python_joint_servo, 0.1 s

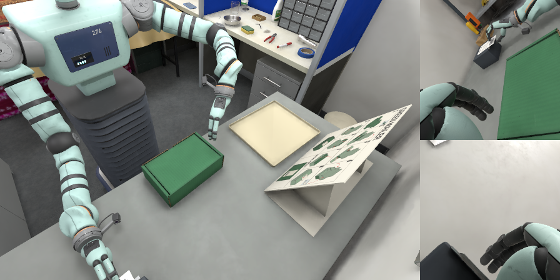R joints 37 1 29 65 -73 15 56, 710 -315 896, 88 -7 -47, 47 -4 88, 24, tips 13 21 104, 18 57 105, 3 58 106. L joints 62 57 -49 93 104 -61 0, 566 145 960, 8 -12 -99, -53 84 -14, 65, tips 12 -1 105, 17 -78 105, 4 -78 105. Torso joints 247. Base. Camera 900 -232 1484, -45 48 -75, 71 71 3
right.servo_j([0.654, 0.024, 0.507, 1.137, -1.279, 0.270, 0.978])
right.gripper.move(0.024)
right.move_thumb(0.013, 0.021, 0.104)
right.move_index(0.018, 0.057, 0.105)
right.move_middle(0.003, 0.058, 0.106)
left.servo_j([1.090, 0.990, -0.850, 1.625, 1.820, -1.058, -0.003])
left.gripper.move(0.065)
left.move_thumb(0.012, -0.001, 0.105)
left.move_index(0.017, -0.078, 0.105)
left.move_middle(0.004, -0.078, 0.105)
torso.move(0.247)
base.move(0.000, 0.000, 0.000)

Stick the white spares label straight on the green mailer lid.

right.servo_j([0.651, 0.031, 0.500, 1.140, -1.280, 0.266, 0.990])
right.move_thumb(0.012, 0.021, 0.104)
left.move_index(0.017, -0.077, 0.105)
